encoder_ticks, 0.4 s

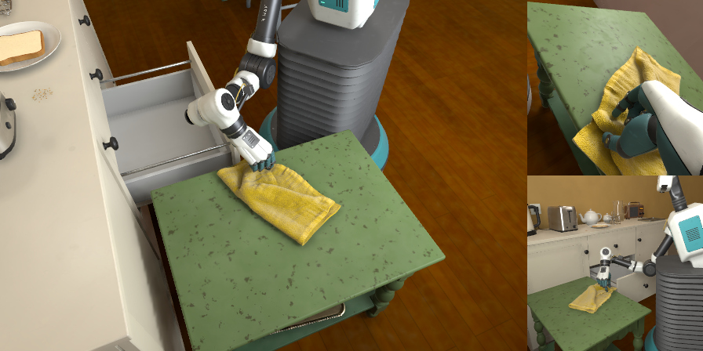R joints 43 -2 87 -144 108 111, 512 -21 557, -14 -2 -99, 10 99 -4, 13, tips 15 30 124, 15 72 125, 6 44 72, -9 40 64, -21 39 58. Torso joints 85. Camera 1096 311 1383, -53 -29 -80, -48 88 0
2542,2028,3032,405,3275,3311,13,15,30,124,15,72,125,6,44,72,-9,40,64,-21,39,58,85

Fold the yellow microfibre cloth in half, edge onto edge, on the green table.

2519,2063,3018,509,3218,3301,14,15,28,125,15,71,125,6,44,73,-9,40,65,-21,39,58,85
